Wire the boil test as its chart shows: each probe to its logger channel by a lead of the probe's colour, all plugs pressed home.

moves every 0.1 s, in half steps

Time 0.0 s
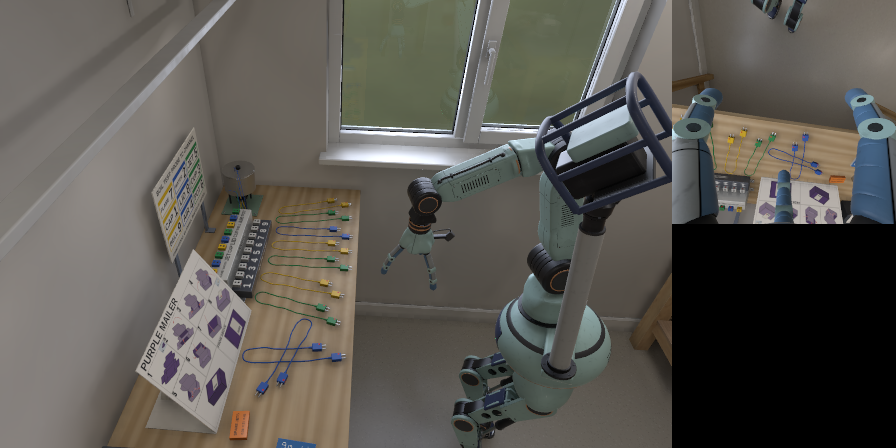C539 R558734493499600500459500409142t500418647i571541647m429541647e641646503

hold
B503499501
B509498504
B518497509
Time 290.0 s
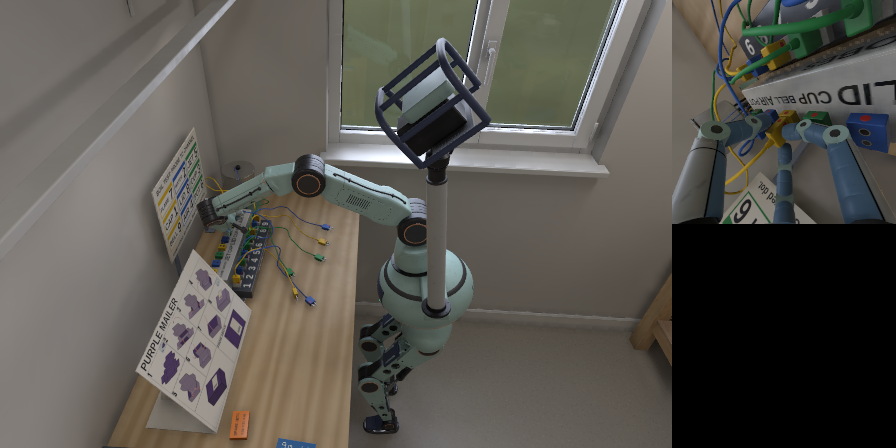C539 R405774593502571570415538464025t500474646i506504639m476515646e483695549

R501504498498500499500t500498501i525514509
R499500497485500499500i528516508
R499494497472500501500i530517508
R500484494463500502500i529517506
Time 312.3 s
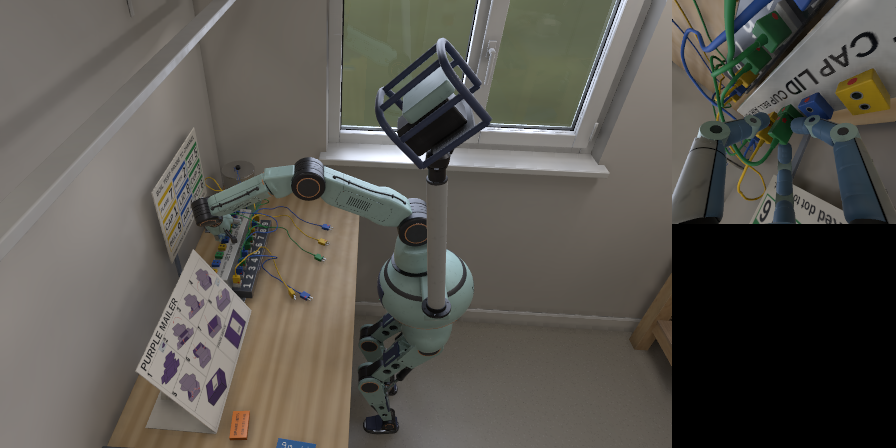C539 R404773584504577564403517486032t500473647i515510644m477514646e483696547

R499500497485500499500i521511505
R499494497470500500500t500499500i522511504
R498484493461500501500i520510503m499500500
R498476489463500502500i517508503
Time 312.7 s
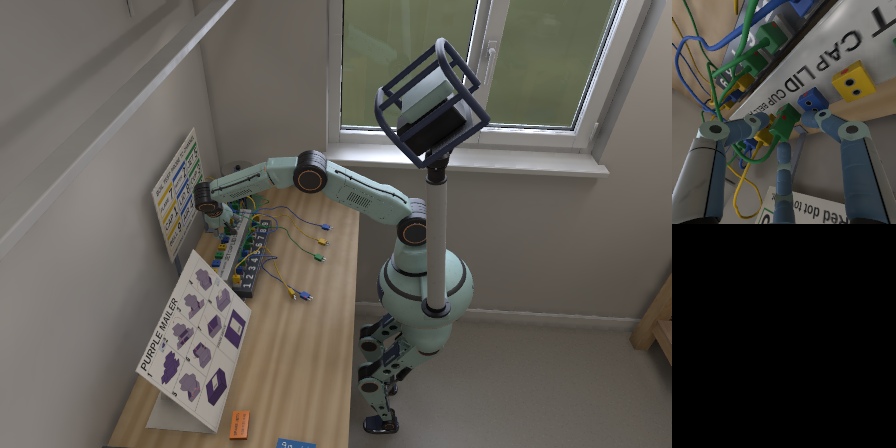C539 R404770583504589546402513482045t500472647i532518648m476514646e485692551

R499470478476500502500
R500468475489500501500t500498500i497498499m498501500
R506454464496498499500i490495498m498501500
R518440460499496496500t500498500i489494498
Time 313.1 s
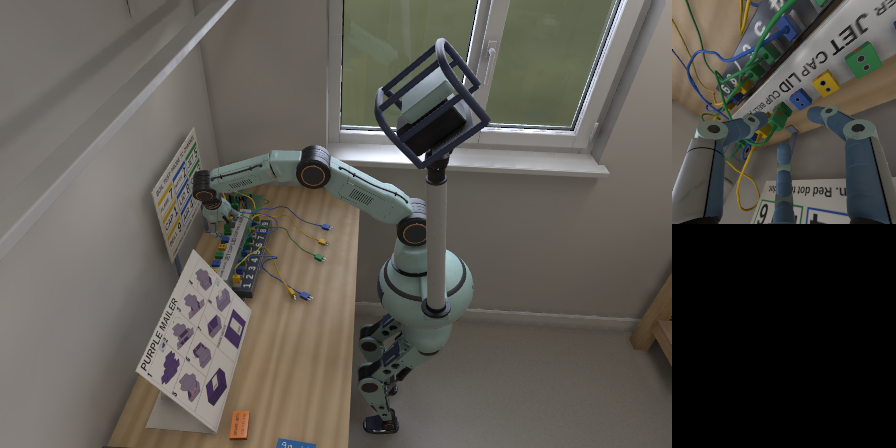C539 R405762576503592539403512480047t500471647i532518648m475515647e487688551

R543442479497484484500i492496499
R569456509493472472500i496498499
R589476543488460460500
R602492565485452452500
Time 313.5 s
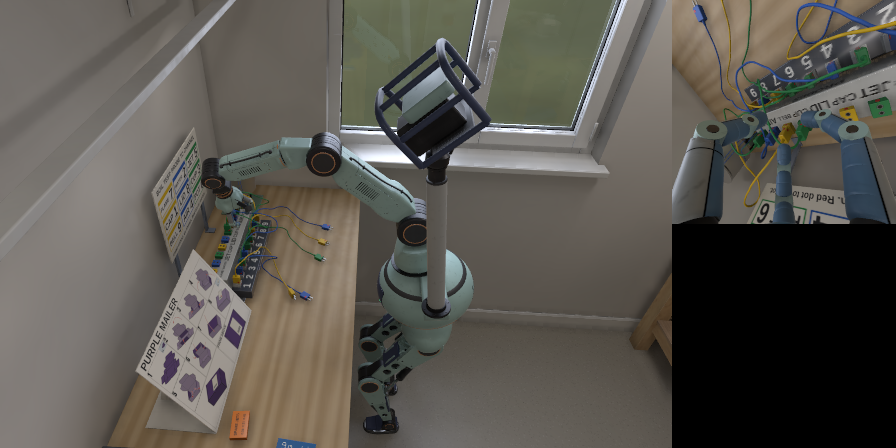C539 R421754580515592536415531457044t500470647i526515647m474515647e495678552

R607500575480448449500
R609502576473448448500
R605510575468452451500
R604520574464452452500
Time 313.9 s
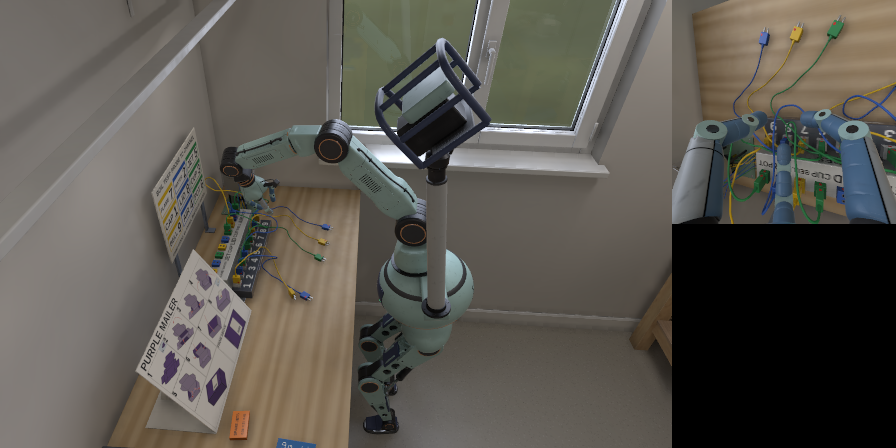C539 R445755596536589527452543423044t500470647i526515646m474515647e501671560

R600538571459454454500
R597554567454458455500
R595564567447460456500
R595566569442462461500
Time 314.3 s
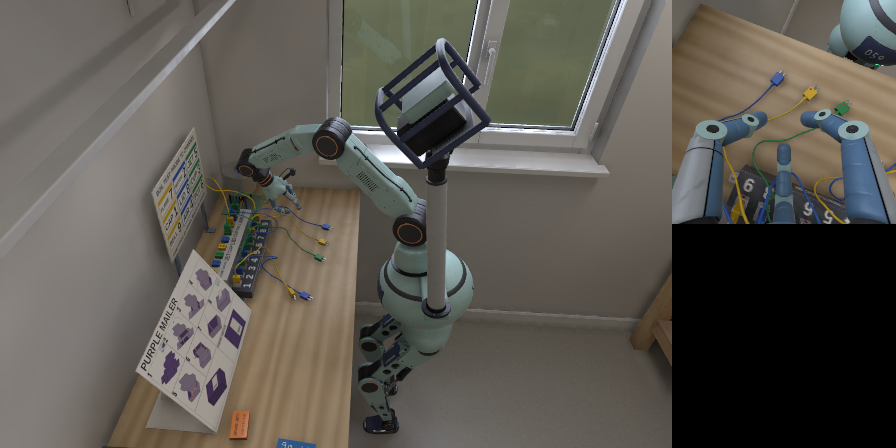C539 R466767610558581511492519402044t500470647i526515646m474515647e500675571

R593566568439466468500
R592566565436470476500
R590566563441476482500
R584564557448480486500
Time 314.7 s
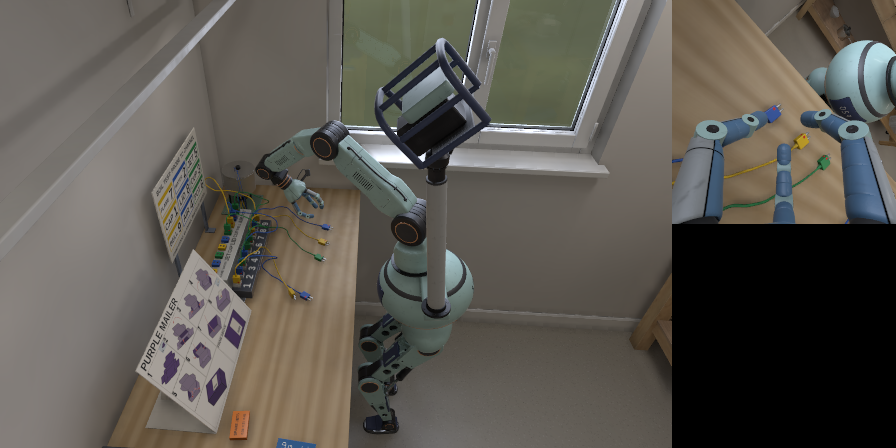C539 R486781624571570490512474404044t500470647i526515646m474515647e498685587

R562550541467486493500
R538532526484494499500
R518514510494498500500
R505504504
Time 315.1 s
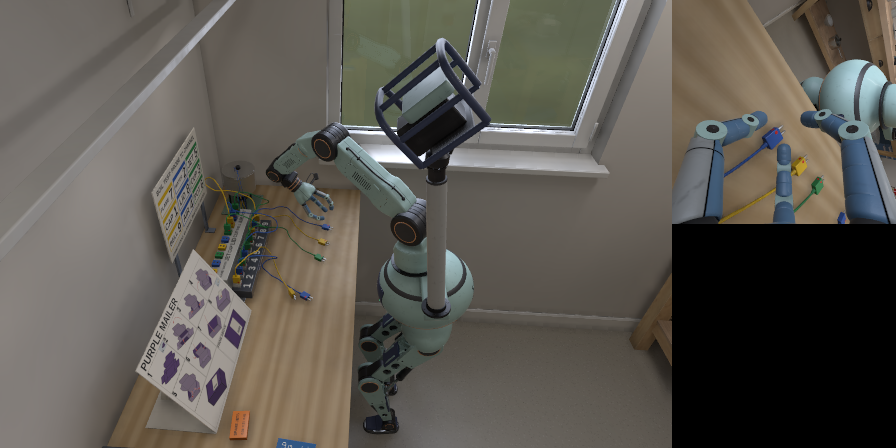C539 R493787628573567485515462409044t500470647i526515646m474515647e499691594

hold
hold
R499508489501506498500
R499516478501512498500
R497526472501518498500
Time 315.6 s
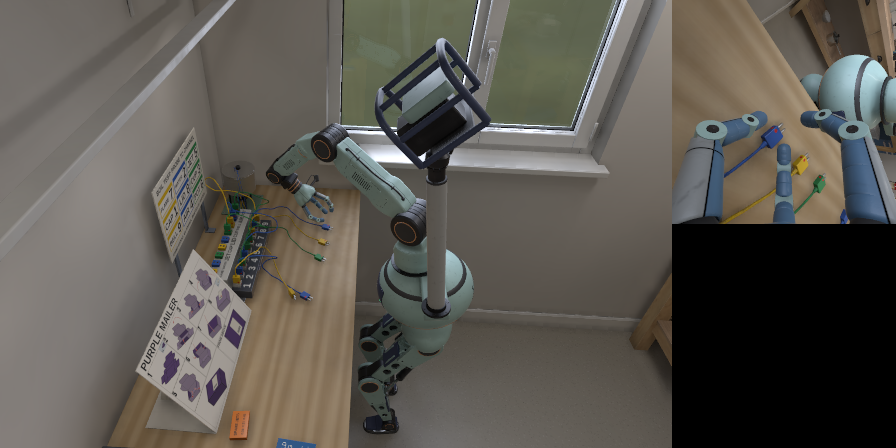C539 R493789626573566482511463408044t500470647i526515646m474515647e499692595

R498532468501520498500
R500536475500514500500
R502532488500508500500
R503522497
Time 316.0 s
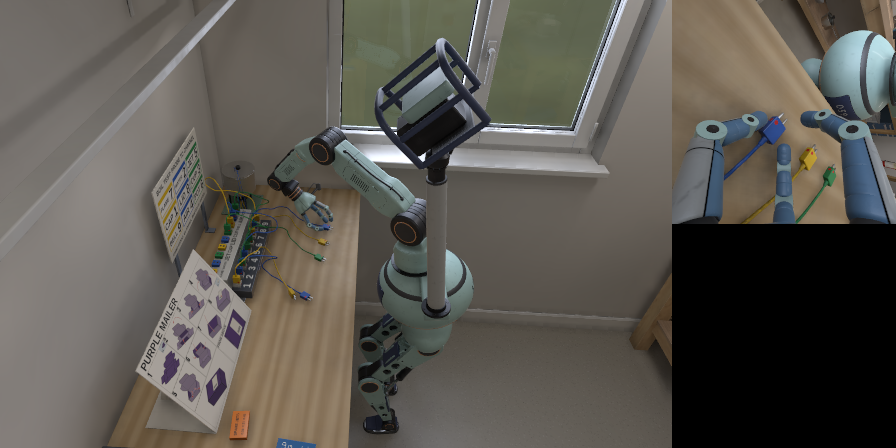C539 R493796621571566474501463407044t500470647i526515646m474515647e497696596

R503516499t500505500i496498500m504498500
R498510499
R496510501t500504500i496498500m504498500
Rt500499501i499500500m500499500
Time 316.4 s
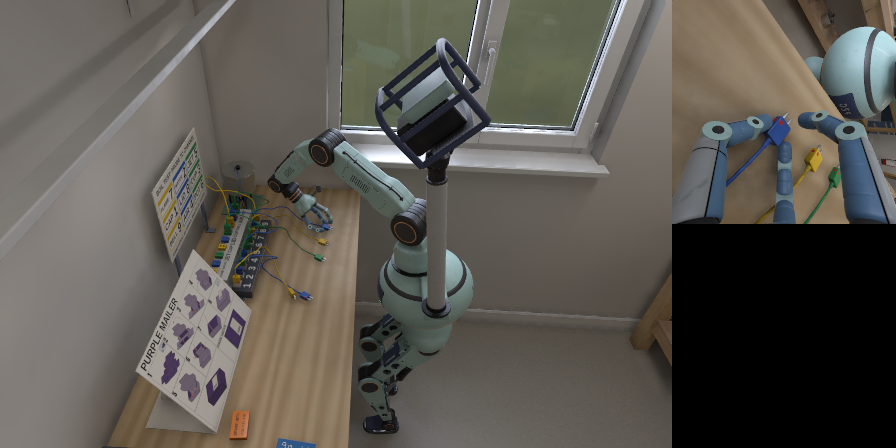C539 R493798621571566474500463407034t500477646i523513646m479514646e496697596

Rt500503499i493496497m506495497
Rt500508498i487492495m512491495
Rt500511496i484490493m515490493
hold
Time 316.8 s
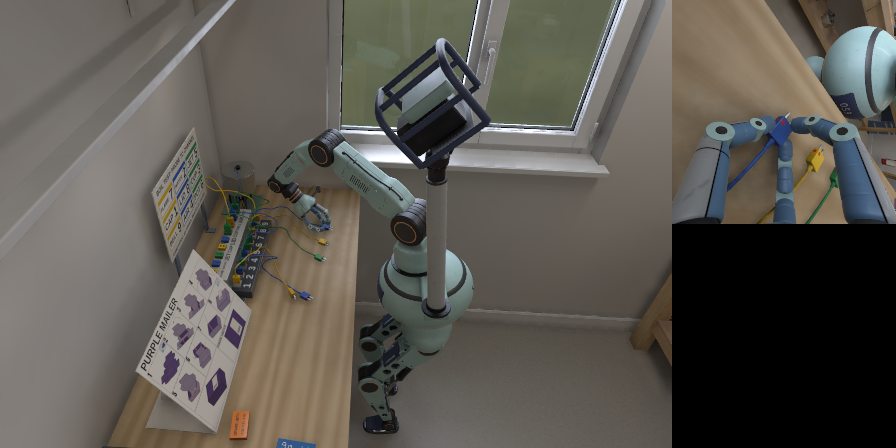C539 R493798621571566474500463407020t500481645i512507642m484512645e496698596

Rt500510496i493496496m511489494
Rt500510496i496498499
R498500499i498499500m508487495
Rm508486494
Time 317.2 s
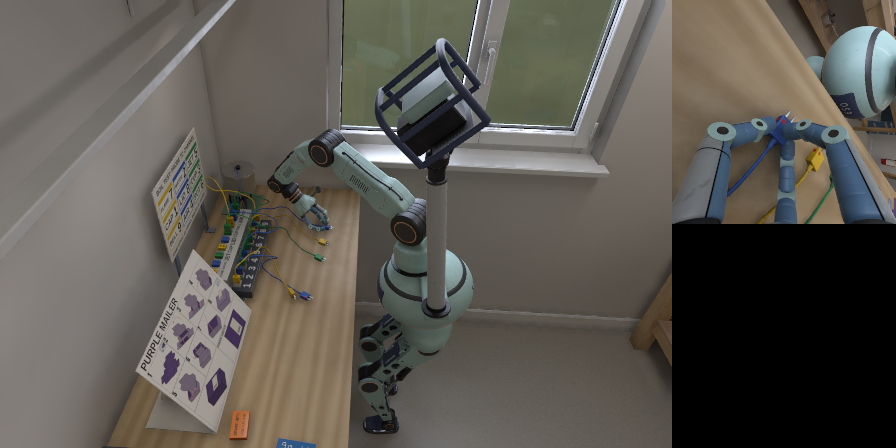C539 R493798621571566474501463407013t500481645i505503639m486513645e496698596

R500500500t500507497i503502502m504488496
Rt500503499i508505504m499491499
Rt500504499
hold
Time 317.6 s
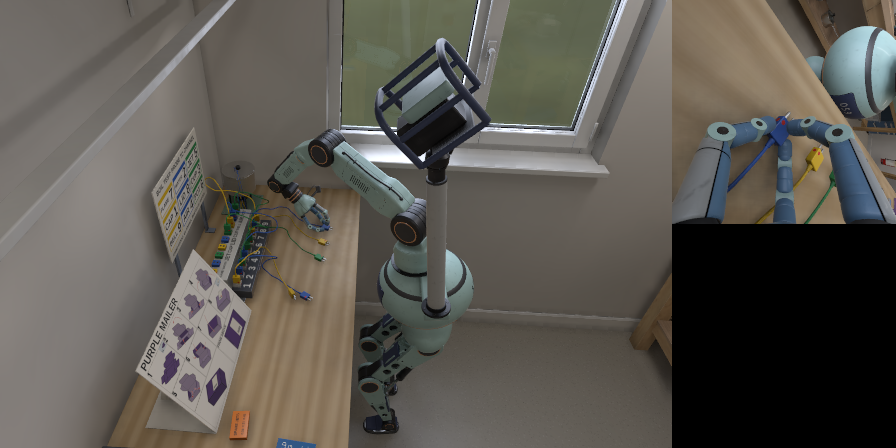C539 R493798621571566474501463407020t500481645i511507643m482512646e496698596

Rt500503499m504492497
Rt500505499i499499500m506491497
Rt500506498i497498499m508490496
Rt500507497i495497497m510489494
Rt500508496i495497497m511488493
R500498500
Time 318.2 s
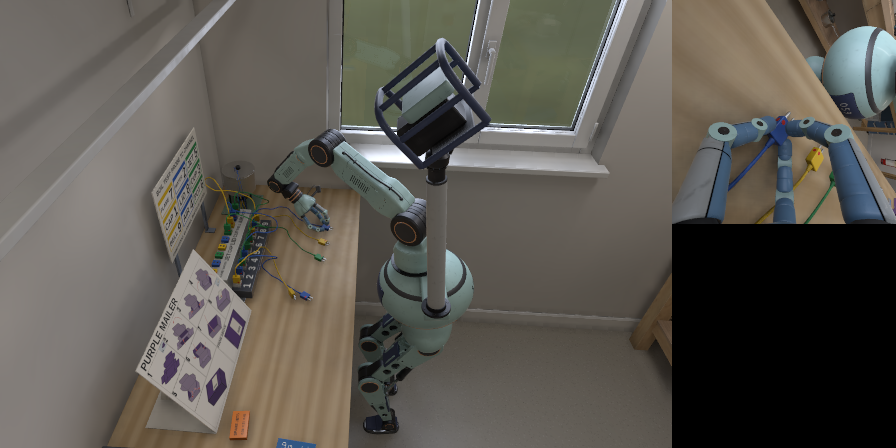C539 R493798621571566474501463407017t500481645i509505641m483511646e496698596

R500494500t500504498i503502502m505491496
R498482499t500504499i506503503m503493498
R494462498503506503500
R481446493510516508500
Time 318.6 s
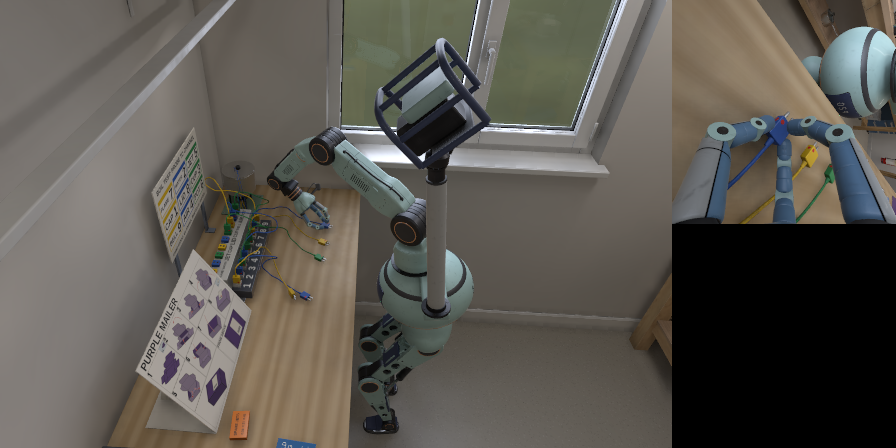C539 R492794621570567474499464407020t500480646i512507643m482511646e498694596

R460436486522536516500
R440430477531554521500
R425428472534570524500t500506497i498499499m506492496
R417432469533580526500t500507497i496498499m508491496
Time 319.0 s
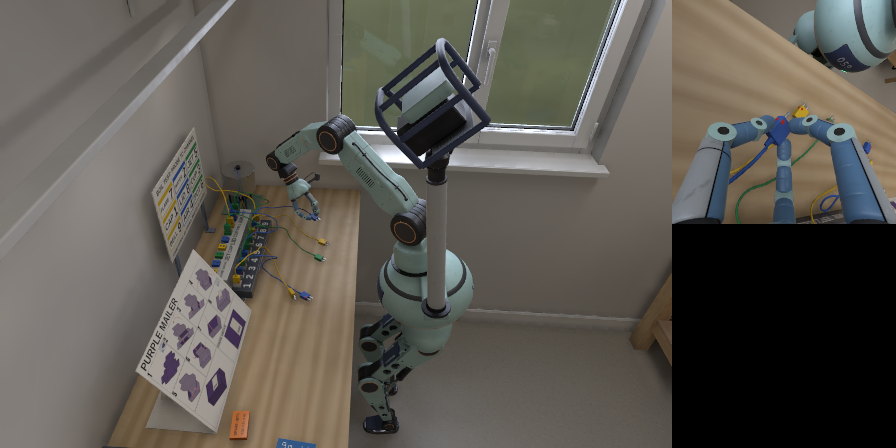C539 R482782617552579468475479406021t500480646i513507643m482511646e505680590

R415434471528586524500t500509496i495497497m510491494
R415432471519588524500t500510495i494497497m511490493
R413432470512590521500t500511495i495497497m512489492
R411436465509582516500t500511495i496498498m512487493
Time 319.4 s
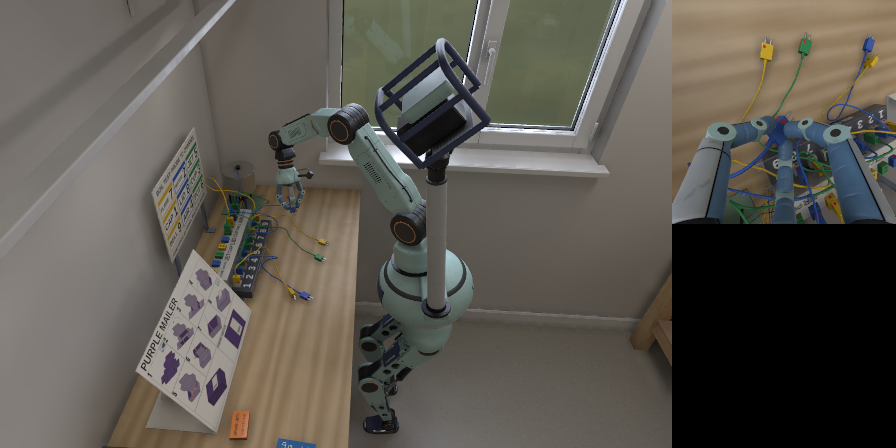C539 R460765609509593463421484441015t500481645i507504640m484512645e513668583

R409446456514560507500m511486493
R406460446527532496500m510486493
R404476435543500485500t500510496i501501501m508487494
R403490426558480478500t500508497i503502502m506488495
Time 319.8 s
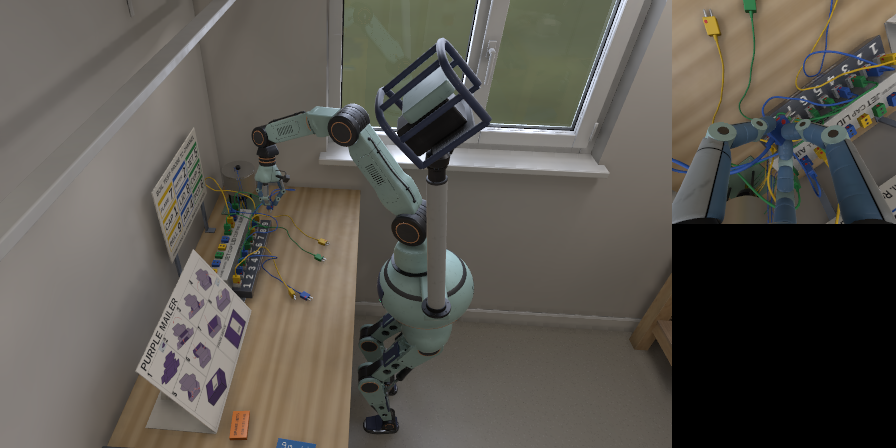C539 R440756598503598481408495461013t500481645i505503639m485512645e511666572

R402494422570476480500t500510496i501501501m508487494
R405496421579480487500t500511495i499499499m510486493
R408498422579484498500
R412506425574486506500
